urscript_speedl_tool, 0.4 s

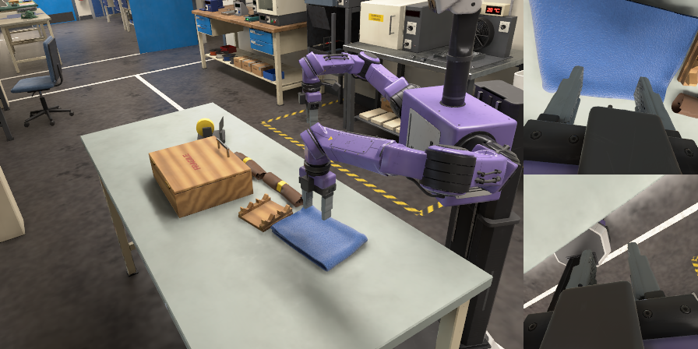R 141 593 1443, 0 100 0, -11 0 99, 40. L 104 659 972, -2 100 2, -60 -2 80, 63. Base. Camera 1644, -4 48 87, 100 8 0

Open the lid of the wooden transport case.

speedl(in_tool([0.000, 0.000, 0.000, 0.00, 0.00, 0.00]), a=5) # right
rq_move(146) # right
speedl(in_tool([0.005, -0.140, 0.041, -0.18, 0.01, 0.05]), a=5) # left
rq_move(84) # left
set_base([0.000, 0.000, 0.000])
